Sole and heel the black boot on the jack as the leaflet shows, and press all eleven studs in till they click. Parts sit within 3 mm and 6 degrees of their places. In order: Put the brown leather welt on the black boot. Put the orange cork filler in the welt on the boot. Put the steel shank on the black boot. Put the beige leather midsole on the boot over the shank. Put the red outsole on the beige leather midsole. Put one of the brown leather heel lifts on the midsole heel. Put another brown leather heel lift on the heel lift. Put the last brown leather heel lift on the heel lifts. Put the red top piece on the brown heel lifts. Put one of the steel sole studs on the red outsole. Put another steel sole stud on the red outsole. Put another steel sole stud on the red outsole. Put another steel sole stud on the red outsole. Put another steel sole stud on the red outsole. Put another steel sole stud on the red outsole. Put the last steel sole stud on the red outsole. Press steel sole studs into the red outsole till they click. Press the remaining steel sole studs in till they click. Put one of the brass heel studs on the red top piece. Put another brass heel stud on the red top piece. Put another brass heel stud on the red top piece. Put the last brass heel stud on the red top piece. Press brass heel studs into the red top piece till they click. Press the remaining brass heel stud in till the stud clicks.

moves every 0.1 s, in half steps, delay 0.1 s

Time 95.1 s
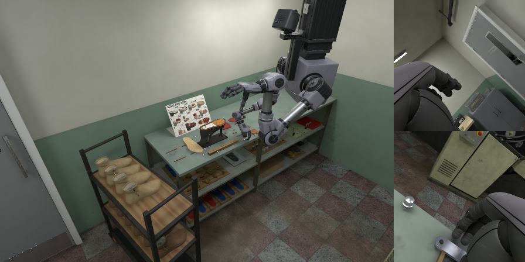C533 R598806693502600497558496419032t515523624i523571625m505570625r489540566l473538559e637710687 L537627506439575476576564506096t515512623i526395624m505394625r484394622l460398603e591686521

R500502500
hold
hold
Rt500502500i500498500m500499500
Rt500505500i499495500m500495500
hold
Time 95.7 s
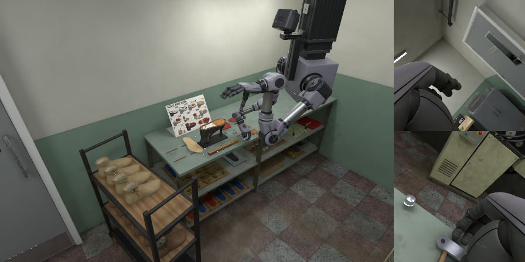C533 R598806693502600497558496419030t515524624i522570625m505570625r489540566l473538559e636710686 L537627507439575476577564506096t515512623i526395624m505394625r484394622l460398603e591686521

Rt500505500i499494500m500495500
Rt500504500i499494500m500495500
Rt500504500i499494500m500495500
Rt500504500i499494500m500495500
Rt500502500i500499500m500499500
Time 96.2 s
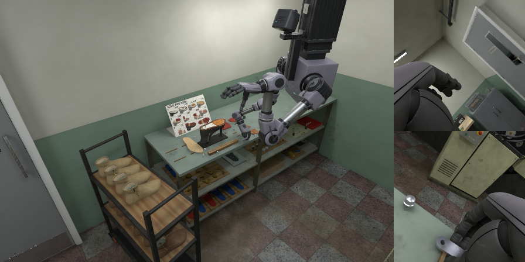C533 R598806693502600497558496419016t515531625i522561626m505562626r489540566l473538559e636710686 L537627506439575476577564506096t515512623i526395624m505394625r484394622l460398603e591686520

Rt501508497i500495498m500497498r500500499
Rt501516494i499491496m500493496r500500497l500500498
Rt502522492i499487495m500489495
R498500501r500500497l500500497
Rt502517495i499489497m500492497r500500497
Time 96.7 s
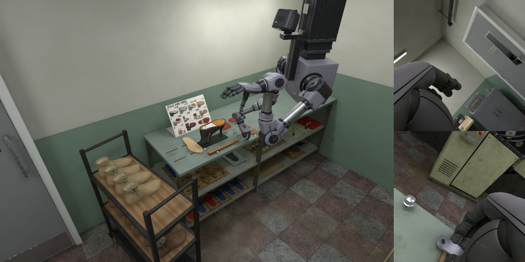C533 R598806693502600497558496419013t515533624i522561625m505561625r489540563l473538557e636710686 L537627506439575476577564506096t515512623i526395624m505394625r484394622l460398603e591686520

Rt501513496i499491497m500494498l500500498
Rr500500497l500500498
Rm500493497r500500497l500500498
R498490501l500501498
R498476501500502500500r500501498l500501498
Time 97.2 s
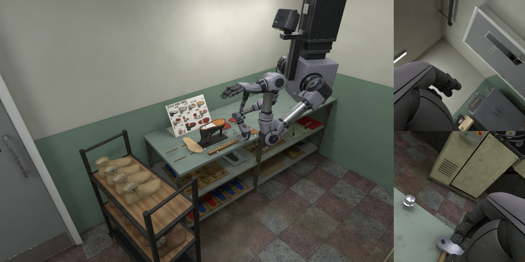C533 R598806693502600497558496419013t515533624i522561625m505561625r489540559l473538554e636710686 L537627506439575476577564506096t515512623i526395624m505394625r484394622l460398603e591686521

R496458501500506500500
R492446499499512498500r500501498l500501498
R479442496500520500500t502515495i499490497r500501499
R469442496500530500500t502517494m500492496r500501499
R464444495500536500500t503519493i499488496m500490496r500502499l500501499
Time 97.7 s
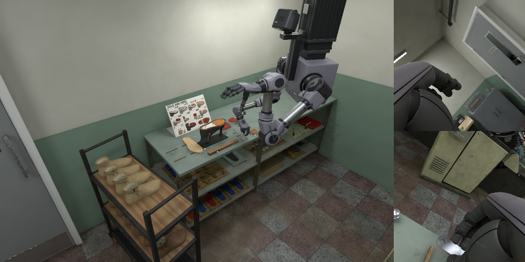C533 R594794693502600497549497413013t515533624i522561625m505561625r488541557l472539551e644708693 L537627507439575476577564506096t515512623i526395624m505394625r484394622l460398603e591686520

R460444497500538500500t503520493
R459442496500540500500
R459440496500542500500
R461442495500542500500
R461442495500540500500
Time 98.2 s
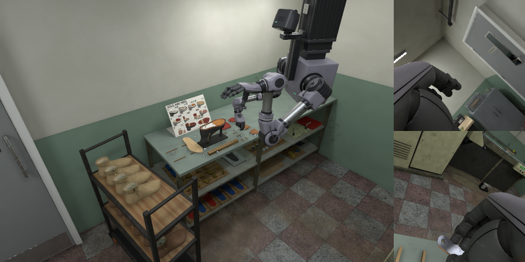C533 R583778691501600498512498401013t515533624i522560625m505560625r488543556l472540551e649700706 L537627507439575476577564506096t515512623i526395624m505394625r484394622l460398603e591686520

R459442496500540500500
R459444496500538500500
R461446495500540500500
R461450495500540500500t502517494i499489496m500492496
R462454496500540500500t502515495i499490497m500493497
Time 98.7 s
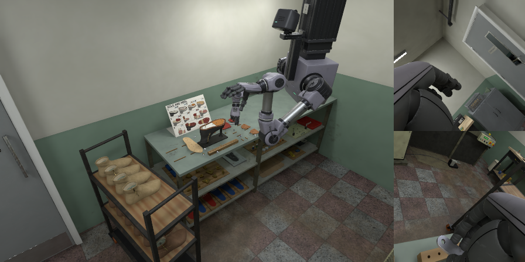C533 R573763690501600498477499403013t515533624i522560625m505560625r488543556l472540551e652692715 L537627507439575476577564506096t515512623i526395624m505394625r484394622l460398603e591686520

R462458496501540502500t502517494i499489496m500492496
R464464495501540502500t502514495i499491497m500494497
R465470494500540500500t502516495i499490497m500493497
R465476494500540500500t502514495i499492497m500494497
R468480497501540502500
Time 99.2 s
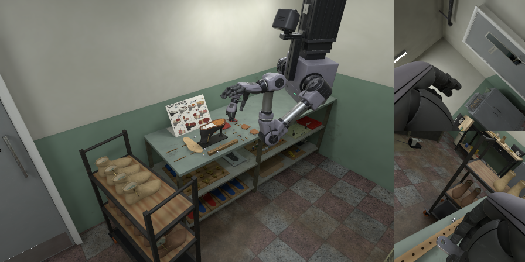C533 R564755689501600498447499415013t515532624i522560626m505560625r488543556l472540551e653688718 L537627507439575476577564506096t515512623i526395624m505394625r484394622l460398603e591686520

R469482496501540502500t502516495i499491497
R469482496501538502500t502518494i499490497m500493497
R466482495501540502500t502515496i499492498m500495498
R468482497501540502500i499491497
R469482496501540502500t502515495m500494497
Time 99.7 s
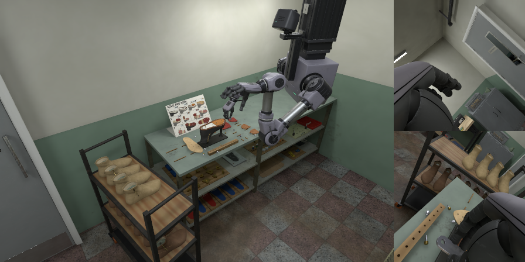C533 R555750688500600499419499442013t515532624i522561626m505561625r488543556l472540551e654693713 L537627507439575476576564506096t515512623i526395624m505394625r484394622l460398603e591686521

R469482496501540502500t502518494i499489496m500492497
R469482496502540499500t502520493i499489496m500491496
R469482496502540499500t502521492i499488495
R466482495501540502500
R466484495501540502500i499488496
